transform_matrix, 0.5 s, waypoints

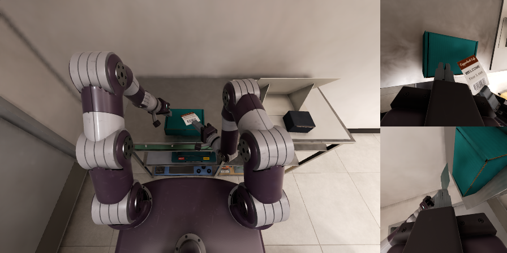R 432 -25 166, 79 59 -19, -18 -6 -98, 0. L 504 114 152, 33 -37 -87, -13 -93 35, 4. Base. Head 0 57. Camera 12 0 784, 54 0 -84, 0 -100 0
right matrix: 0.586 -0.184 0.789 0.432 -0.808 -0.062 0.586 -0.025 -0.059 -0.981 -0.185 0.166; gripper: 0.000
left matrix: 0.934 -0.126 0.335 0.504 0.006 -0.929 -0.369 0.114 0.358 0.347 -0.867 0.152; gripper: 0.004
base: 0.000 0.000 0.000
head: 0.000 0.994

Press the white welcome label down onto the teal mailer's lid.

right matrix: 0.272 -0.256 0.928 0.480 -0.960 -0.010 0.279 0.002 -0.063 -0.967 -0.249 0.140
left matrix: 0.958 -0.191 0.214 0.571 -0.015 -0.778 -0.628 0.036 0.287 0.598 -0.749 0.142; gripper: 0.000
